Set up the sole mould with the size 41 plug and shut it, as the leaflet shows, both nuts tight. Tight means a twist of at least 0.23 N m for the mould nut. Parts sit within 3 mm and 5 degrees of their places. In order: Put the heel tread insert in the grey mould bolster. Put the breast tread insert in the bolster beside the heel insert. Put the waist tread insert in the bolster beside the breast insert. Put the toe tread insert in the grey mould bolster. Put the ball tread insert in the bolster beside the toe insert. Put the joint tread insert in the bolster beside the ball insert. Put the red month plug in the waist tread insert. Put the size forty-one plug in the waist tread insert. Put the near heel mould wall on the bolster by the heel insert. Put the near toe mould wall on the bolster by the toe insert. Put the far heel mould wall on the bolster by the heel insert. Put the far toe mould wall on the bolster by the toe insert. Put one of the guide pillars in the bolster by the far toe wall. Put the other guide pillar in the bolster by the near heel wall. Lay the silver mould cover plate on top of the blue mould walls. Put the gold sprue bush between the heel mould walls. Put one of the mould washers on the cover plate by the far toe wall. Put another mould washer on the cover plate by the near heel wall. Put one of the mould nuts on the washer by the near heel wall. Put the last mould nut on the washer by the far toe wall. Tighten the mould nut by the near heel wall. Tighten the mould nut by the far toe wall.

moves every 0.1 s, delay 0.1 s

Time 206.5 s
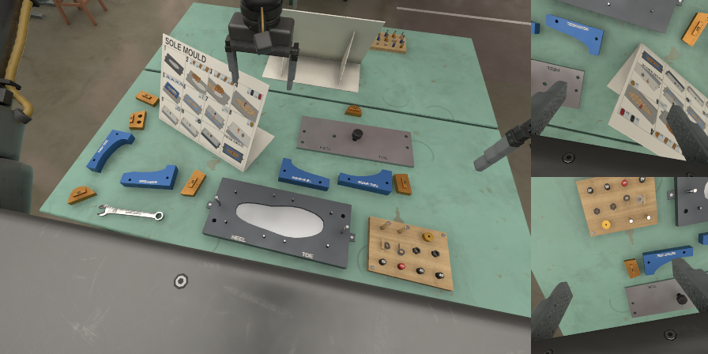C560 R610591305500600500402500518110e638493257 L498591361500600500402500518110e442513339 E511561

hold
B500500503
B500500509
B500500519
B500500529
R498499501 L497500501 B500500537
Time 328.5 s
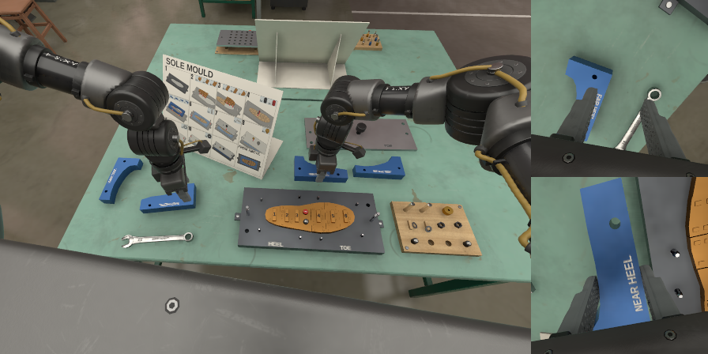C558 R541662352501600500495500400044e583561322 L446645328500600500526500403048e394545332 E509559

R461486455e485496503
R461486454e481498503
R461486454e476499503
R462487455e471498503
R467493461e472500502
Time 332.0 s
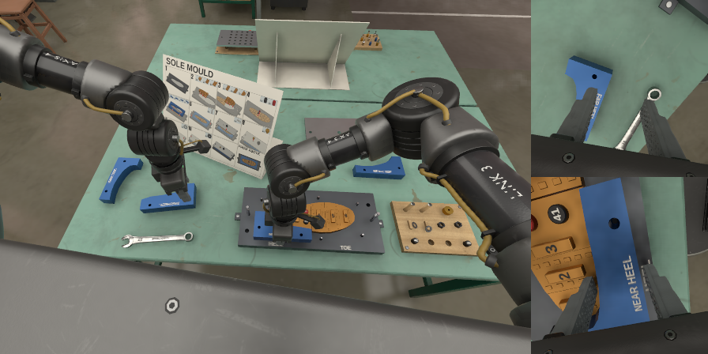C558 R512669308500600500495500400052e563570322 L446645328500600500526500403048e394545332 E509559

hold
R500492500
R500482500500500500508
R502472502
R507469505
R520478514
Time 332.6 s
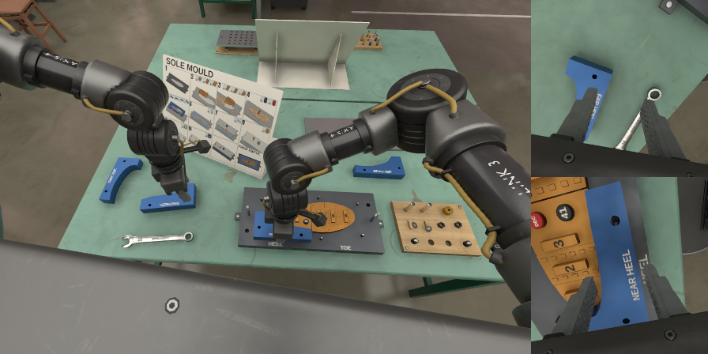C558 R512661308500600500495500400059e565563323 L446645328500600500526500403048e394545332 E509559

R533490522
R544498529e544489498
R549501532e546490495
R551501534e546490493
R551501534500501500500
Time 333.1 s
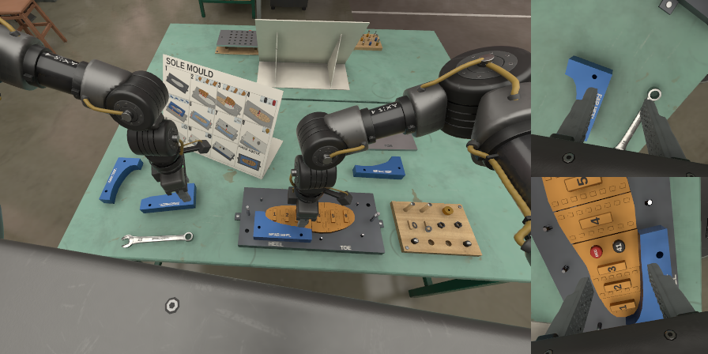C558 R528658319500600500495500400060e581559323 L446645328500600500526500403048e394545332 E509559

R549501533
R549501534
R550502535
R550502534
R550504534e520495492
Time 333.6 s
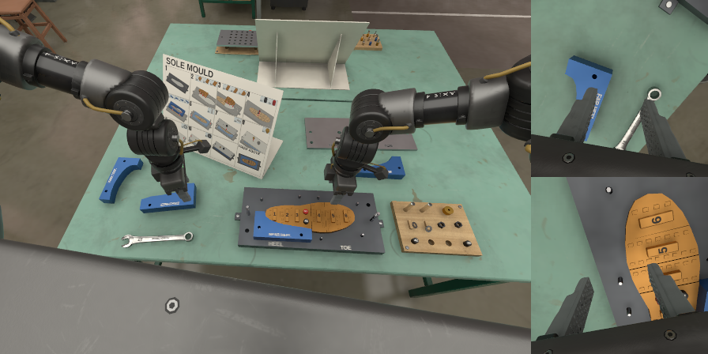C558 R555658339500600500495500400060e603555317 L446645328500600500526500403048e394544332 E509559

R550506533
R549508533
R549508533
R549509533
R546508531
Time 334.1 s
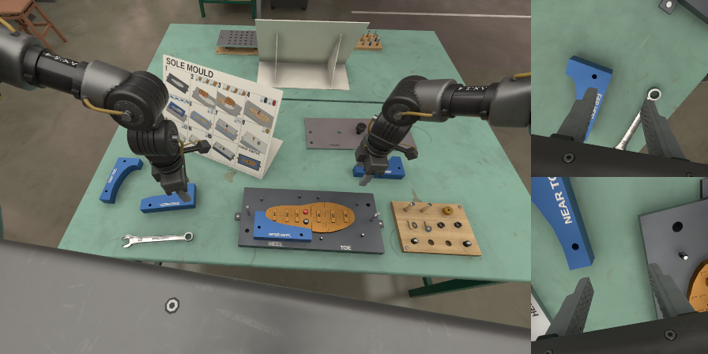C558 R578661354500600500495500400060e608556315 L446645328500600500526500403048e394545332 E509559

R536506525
R524503517e496510501
R511502508e498508500
hold
hold
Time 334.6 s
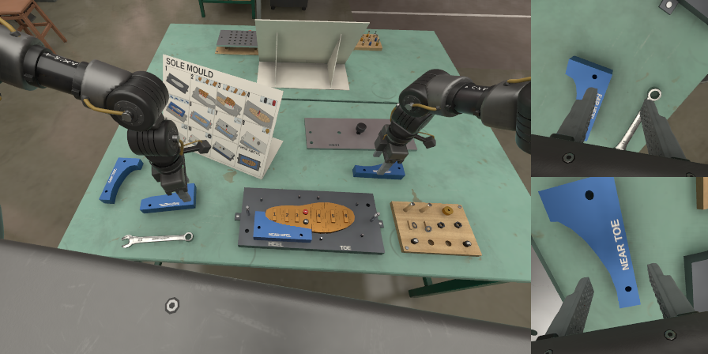C558 R593664365500600500494500400060e607561315 L446645328500600500526500403048e394545332 E509559

hold
R502505501
R505512501
R506521500
R506525500
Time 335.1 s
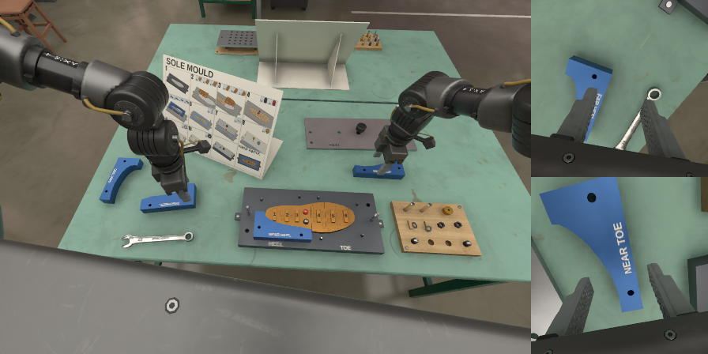C558 R595667365500600500494500400060e606564315 L446645328500600500526500403048e394545332 E509559

R503522500
R501515501
R500508500
hold
hold
